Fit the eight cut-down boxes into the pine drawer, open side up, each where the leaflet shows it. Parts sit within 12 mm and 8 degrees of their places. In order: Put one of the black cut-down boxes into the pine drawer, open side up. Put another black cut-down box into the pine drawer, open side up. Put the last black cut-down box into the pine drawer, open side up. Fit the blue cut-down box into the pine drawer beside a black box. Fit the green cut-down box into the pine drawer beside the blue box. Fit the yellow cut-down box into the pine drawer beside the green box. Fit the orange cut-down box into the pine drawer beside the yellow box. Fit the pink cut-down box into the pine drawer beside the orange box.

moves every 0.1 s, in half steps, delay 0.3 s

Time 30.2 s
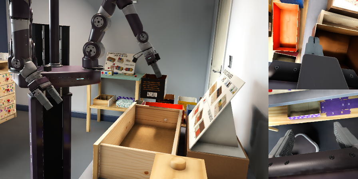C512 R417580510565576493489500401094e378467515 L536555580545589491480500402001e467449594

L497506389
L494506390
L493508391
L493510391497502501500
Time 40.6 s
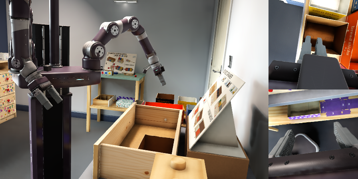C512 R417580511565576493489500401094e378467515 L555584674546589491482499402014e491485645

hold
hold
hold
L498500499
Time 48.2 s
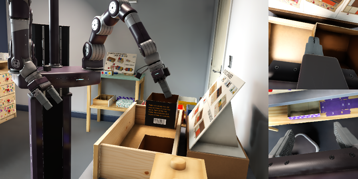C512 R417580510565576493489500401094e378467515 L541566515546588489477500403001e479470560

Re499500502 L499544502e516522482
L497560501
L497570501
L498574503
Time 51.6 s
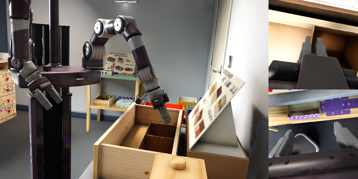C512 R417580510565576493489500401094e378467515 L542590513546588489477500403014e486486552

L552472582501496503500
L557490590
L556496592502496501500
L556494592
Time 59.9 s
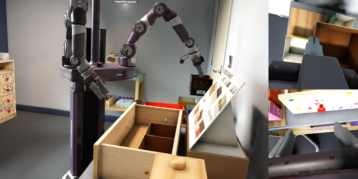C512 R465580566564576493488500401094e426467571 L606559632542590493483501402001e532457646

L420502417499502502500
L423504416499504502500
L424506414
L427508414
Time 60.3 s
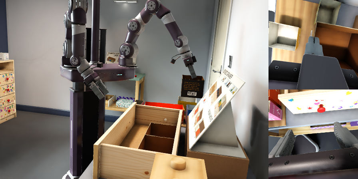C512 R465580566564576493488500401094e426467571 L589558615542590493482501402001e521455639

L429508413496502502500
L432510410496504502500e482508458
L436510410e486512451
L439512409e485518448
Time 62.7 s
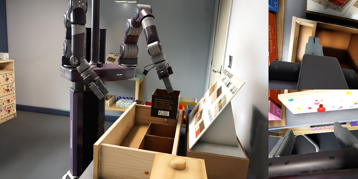C512 R465580566565576493488500401094e426467571 L549571553541591491478500403001e509471604

L499572502
L499568502
L500558500
L500544496
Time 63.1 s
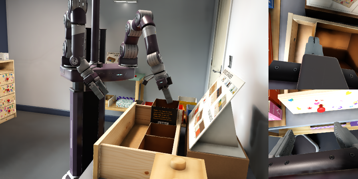C512 R465580565565576493488500401094e426467571 L549586553541591491478500402001e511481598

L501532491
L502520489
L503512492
L504506493
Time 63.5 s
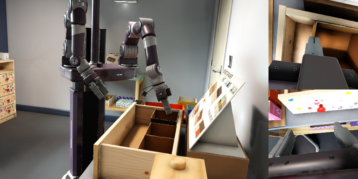C512 R465580565565576493488500401094e426467571 L549598552541591491478500402001e512490594

L503502495
L503500495
hold
hold
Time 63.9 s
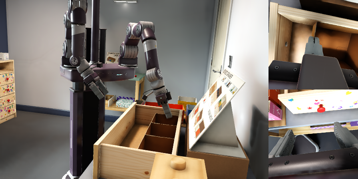C512 R464580566565576493488500401094e426467571 L550601551541591491478500403001e513492593

L500500500500500500500
hold
hold
hold
L499498502
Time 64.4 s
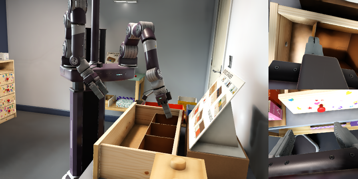C512 R465580566565576493488500401094e426467571 L550601551541591491478501403001e513492593

hold
hold
hold
hold
hold
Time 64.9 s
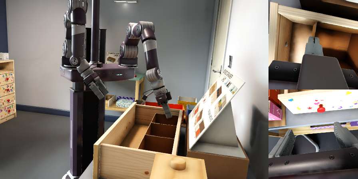C512 R465580565565576493488500401094e426467571 L550601551541591491478501403001e513492593

hold
hold
L499498502500500500513
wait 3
L501496503
L503478499497500501500
L503454495
L501432498
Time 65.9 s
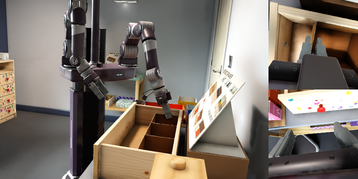C512 R465580565565576493488500401094e426467571 L550601551541591491478501403014e513492593

L503416502500502500500
L523410505500510500500
L547414508500520500500
L565426510502528501500
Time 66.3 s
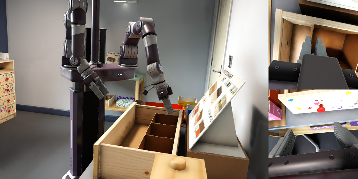C512 R465580565565576493488501401094e426467571 L550590550541591490477499403014e512482598

L575440512502532501500
L576456515501534498500
L567468521501536498500
L557480529503536499500
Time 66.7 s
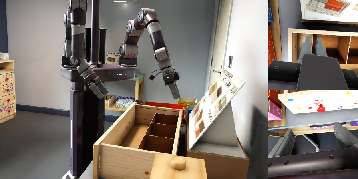C512 R465580566565576493488501401094e426467571 L561572551538591483461499408014e518471606

L554486534501534498500
L549496538500534500500
L543504544503536499500
L536512551503536499500
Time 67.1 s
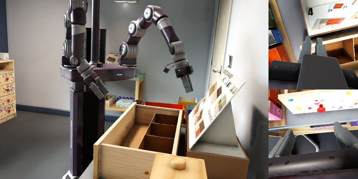C512 R465580566565576493488500401094e426467571 L576566556532591474438499422014e526468613

L530516557500536500500
L525522561501536498500
L522528566501536498500
L517532570503536499500
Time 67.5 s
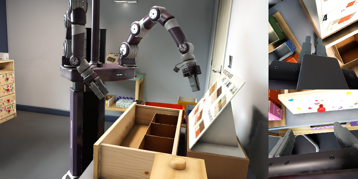C512 R465580566565576493488501401094e426467571 L585568566523592468419499441014e534469620

L514534575503534499500
L511534576503534499500
L510534577503536499500
L509532579503536499500
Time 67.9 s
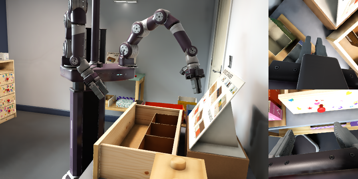C512 R465580566565576493488500401094e426467571 L590575581514592463406500465014e541473628

L509528579503534499500
L508522574501532498500
L511516566501528498500
L509510553503524499500
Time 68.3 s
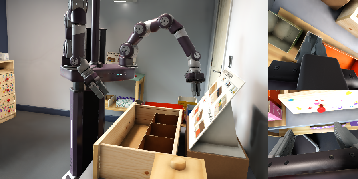C512 R465580566565576493488500401094e426467571 L593583598503592461400500491014e548478637

L506506539503518499500
L504500524501510498500
hold
L497498501
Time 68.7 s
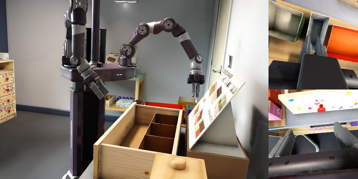C512 R465580566565576493488500401094e426467571 L595586610496592462401500510014e551481642

hold
hold
hold
L491512487501500503510
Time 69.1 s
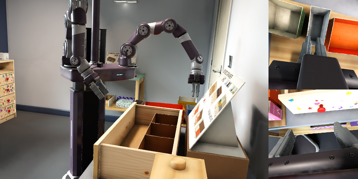C512 R465580566565576493488500401094e426467571 L596586613495592462401501515014e552482644

L483528475
L481540467502498501500
L478546463
L483548470
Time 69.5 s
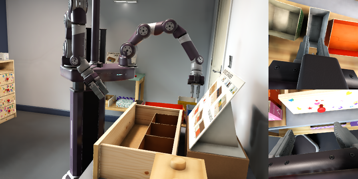C512 R465580566565576493488500401094e426467571 L594590610494593463401499515024e553484642

L489546479
L495536485
L495524490
L496512495
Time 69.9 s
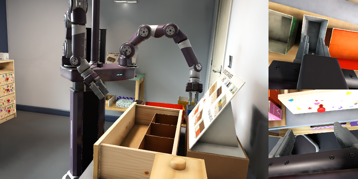C512 R465580566565576493488500401094e426467571 L591599604493593463401498514024e554489637

hold
L497498501500500500500
hold
hold
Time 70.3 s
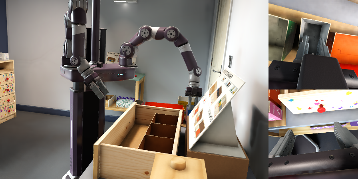C512 R465580566565576493488500401094e426467571 L591604602494593463401499514024e556494635

L499496502500500500516
L499496502
hold
hold
L497494501
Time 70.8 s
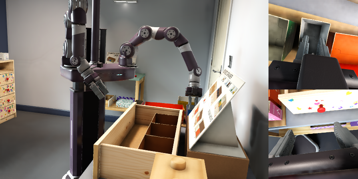C512 R465580566565576493488500401094e426467571 L591604602493593463401498514037e556494635

L498474499499500497500
L498448499
L499426502499500497500
L497412501
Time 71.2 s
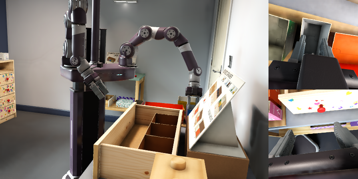C512 R465580566564576493488500401094e426467571 L591602602494593463401499514037e555492635

L496400500
L494394498
L480400490501492503500
L465412480499480502500
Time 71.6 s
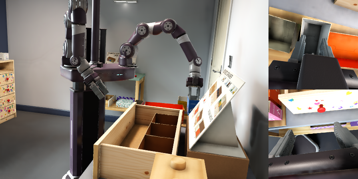C512 R465580566565576493488500401094e426467571 L591584602496593463401501513037e548479637

L450440471500472500500
L441466465499468502500
L442486464499466502500
L448496463499466502500
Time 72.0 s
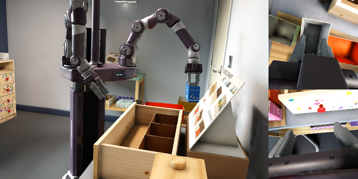C512 R465580566564576493488500401094e426467571 L584566598501593463400501500037e536466638

L453496461499466502500
L460496463499466502500
L467496463499466502500
L473496464499466502500
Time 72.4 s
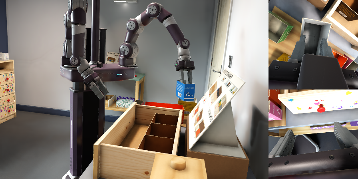C512 R465580566564576493488500401094e426467571 L573564589510593464404500473037e526461635

L482498465500466500500
L489498465500466500500
L494498468499466502500
L496496472497464501500
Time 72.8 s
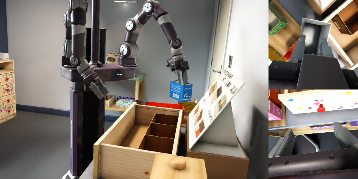C512 R465580566565576493488500401094e426467571 L568564581520593468414501449037e521459629

L495498478497464501500
L490498482499464502500
L485500486500464500500
L479502489498464499500
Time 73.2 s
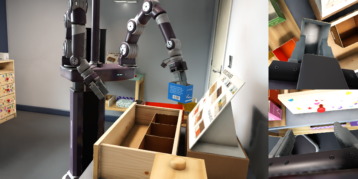C512 R465580565565576493488500401094e426467571 L567564574527593474431500428037e520459623

L469502492498464499500
L461502494500466500500
L460500496499468502500e478500486
L461502499499470502500e480500487
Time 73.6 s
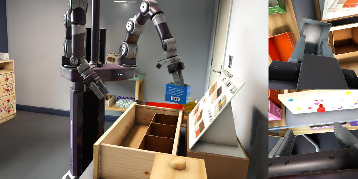C512 R465580565565576493488500401094e426467571 L562565571533593483453500412037e516460620

L465504499500476500500e481502488
L469502500500482500500e484502492
L483500501e492500497
L494500501499498502500e498500499
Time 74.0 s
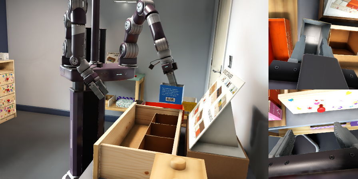C512 R465580565565576493488500401094e426467571 L554566570536593490473500404037e511461617

Le500498500
hold
hold
L495506482
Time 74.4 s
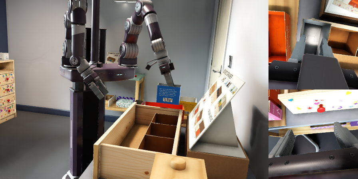C512 R465580566565576493488500401094e426467571 L552566570536593491477500403037e510461617

L490512463496502502500
L488514455
L489516458
L493520477
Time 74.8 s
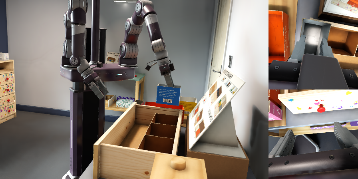C512 R465580566565576493488500401094e426467571 L551567566536593490477499403037e511462614

L496524495
L498532503
L501544503
L500550500
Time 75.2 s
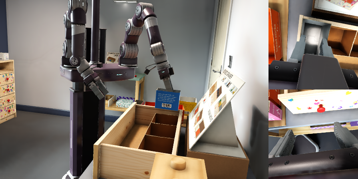C512 R465580565565576493488500401094e426467571 L550572560535593490477499403037e511467608

L498550496
L497548498
L497546501
L499546502
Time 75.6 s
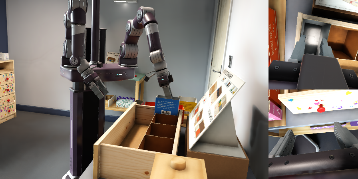C512 R465580565565576493488500401094e426467571 L550583559535593490477498403037e513474603

L502546501
L503544502
L505540503
L506530502
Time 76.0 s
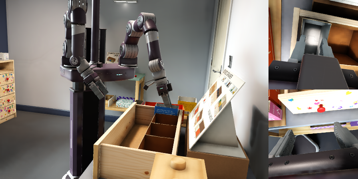C512 R465580566565576493488500401094e426467571 L550594559535593490477498403037e515482599

L506522502
L503514502
L504506500
hold
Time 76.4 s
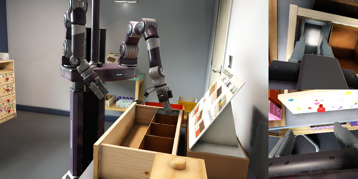C512 R465580565565576493488500401094e426467571 L551602559535593490477498403037e516488598

hold
L503500499500500500500
hold
hold
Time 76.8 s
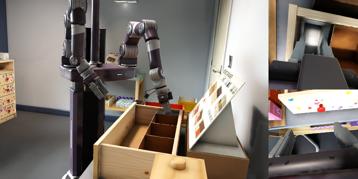C512 R464580566565576493488500401094e426467571 L551603559535593490477498403037e517489597

L502500501500500500490
L502500501500500500490
L502500501500502500490
L501498503500502500487
hold
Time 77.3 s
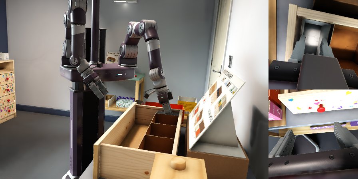C512 R465580565565576493488500401094e426467571 L551603559535593490477498403027e517490597

hold
L499494502
L499476502
L499454502503500499500
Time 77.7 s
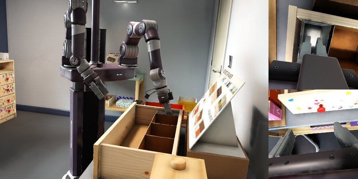C512 R465580566565576493488500401094e426467571 L552603559535593490477499403014e517490597

L499434502
L504422505
L525424513501500498500
L551434525500500496500
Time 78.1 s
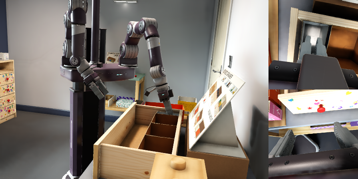C512 R465580565565576493488500401094e426467571 L552596559536593491476499403014e516482600

L573460534
L588486541500498496500
Re499500502 L592502546500500493500e548504518
L592506546498500492500
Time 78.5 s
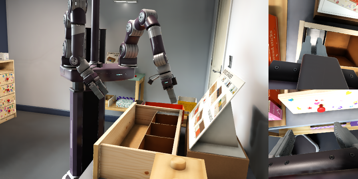C512 R464580566565576493488501401094e426467571 L559581563537592490476500403014e519473607

L589508546498500492500
L588510548500500493500
L589508546500500493500
L589508546499500494500
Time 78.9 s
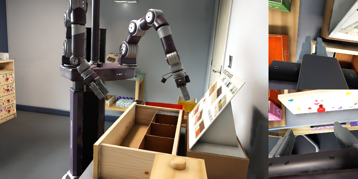C512 R465580565565576493488500401094e426467571 L580582572541591490476500403014e530475612

L581506544499500494500
L573506539
L558504532499500497500
L544502523499500497500
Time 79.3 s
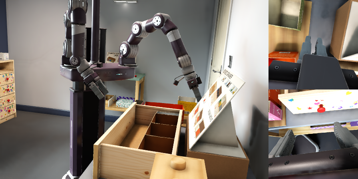C512 R465580566565576493488500401094e426467571 L599584582544589489476500403014e540480617

L525500513
L507498504
hold
hold
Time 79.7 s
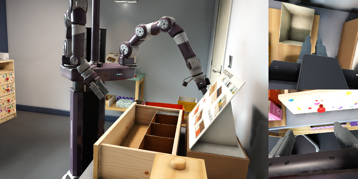C512 R465580566565576493488500401094e426467571 L611586588545589488476500403014e547482620

hold
hold
L508514498
L519530496
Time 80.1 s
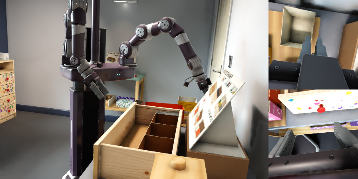C512 R465580566565576493488500401094e426467571 L611586588545588489476500403014e546482620

L527544495
L529550495
L527548495
L522540495
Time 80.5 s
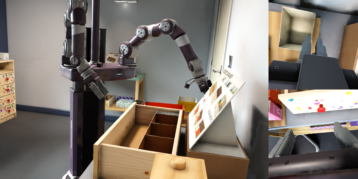C512 R465580566565576493488500401094e426467571 L614591588545589489476500403014e550489618

L517530496
L513522499
L506510499
L500502500
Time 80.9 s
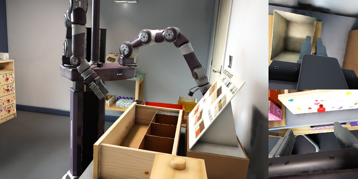C512 R465580566565576493488500401094e426467571 L620601586545589489476500403014e555499617

hold
hold
L497498501500500500486
hold
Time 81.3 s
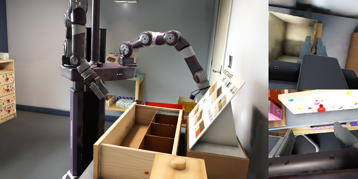C512 R465580566565576493488500401094e426467571 L621604586545588489476500403014e555501617

hold
hold
L500494500
L500474500
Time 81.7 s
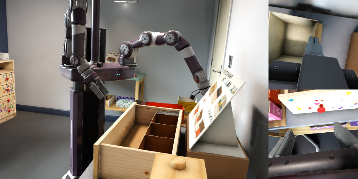C512 R465580566565576493488500401094e426467571 L621604586545588489476500403001e555501617

L497452501
L496430502
L496418502
L497408501
L494400498
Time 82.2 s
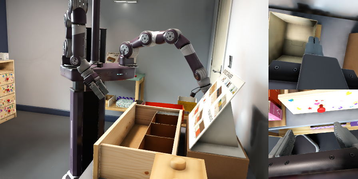C512 R465580566565576493488500401094e426467571 L621597586545589489476500403001e554493618

L480402494
L463412488
L438436478
L416460468
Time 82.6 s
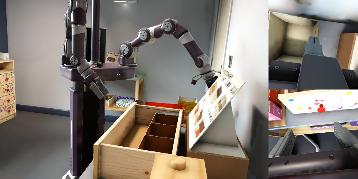C512 R465580566565576493488500401094e426467571 L620576586545588488476500403001e547479621

L406482465500498500500
L404496465
L401500466
L401502466
